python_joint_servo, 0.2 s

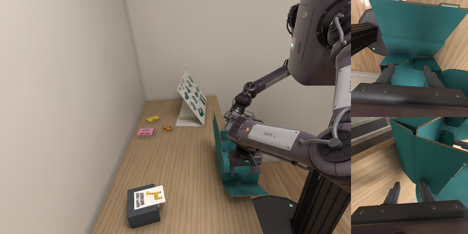R joints -17 34 -25 104 -29 -15 67, 371 -65 908, 43 64 -64, -19 75 63, 44. L joints 23 59 -69 115 -53 -35 47, 281 174 898, 3 -18 -98, 97 25 -2, 68. Torso joints 920. Base. Camera 324 746 1494, 30 -81 -50, -95 -29 -11
right.servo_j([-0.304, 0.593, -0.445, 1.822, -0.499, -0.260, 1.178])
right.gripper.move(0.044)
left.servo_j([0.401, 1.037, -1.196, 2.008, -0.925, -0.610, 0.818])
left.gripper.move(0.068)
torso.move(0.920)
base.move(0.000, 0.000, 0.000)

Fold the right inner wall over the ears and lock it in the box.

right.servo_j([-0.295, 0.542, -0.472, 1.792, -0.498, -0.234, 1.179])
left.servo_j([0.400, 1.028, -1.201, 1.988, -0.920, -0.610, 0.809])
base.move(0.000, 0.000, -0.001)
